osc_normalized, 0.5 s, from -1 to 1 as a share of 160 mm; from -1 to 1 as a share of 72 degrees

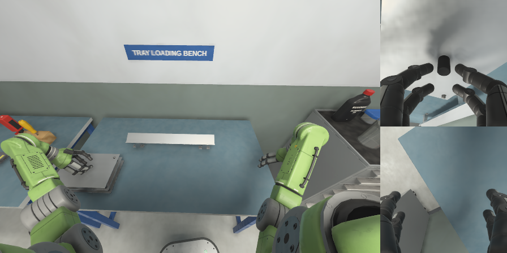R 376 -459 139, 0 0 -100, 57 82 0, 126, tips 18 -74 147, 18 74 147, -18 74 147, -18 -74 147. L 527 480 109, 15 -39 -91, 93 36 1, 32, tips 18 24 147, 18 -24 147, -18 -23 147, -18 23 147. Base. Camera 114 -8 750, 70 -8 -71, -12 -99 0

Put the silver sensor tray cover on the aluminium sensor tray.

[0.000, 0.000, 0.000, 0.000, 0.000, 0.000, -1.00, 0.000, 0.000, 0.000, 0.000, 0.000, 0.000, 0.000, 0.000, 0.000, 0.000, 0.000, 0.000, -0.031, -0.213, 0.332, 0.000, 0.000, 0.000, 0.30, 0.000, 0.009, -0.002, 0.000, -0.011, 0.000, 0.000, -0.010, -0.001, 0.000, 0.011, 0.000, 0.000, 0.000, 0.000]
